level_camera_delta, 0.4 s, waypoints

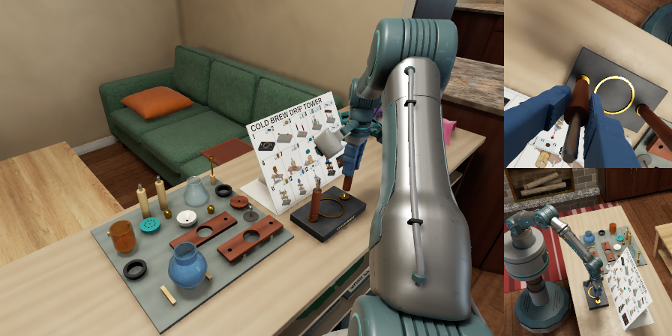R 294 570 824, -1 100 0, -63 -1 -78, 23. Base. Camera 713, 0 56 83, 100 0 0

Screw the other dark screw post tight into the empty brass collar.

R499503499500499500490 B500500500
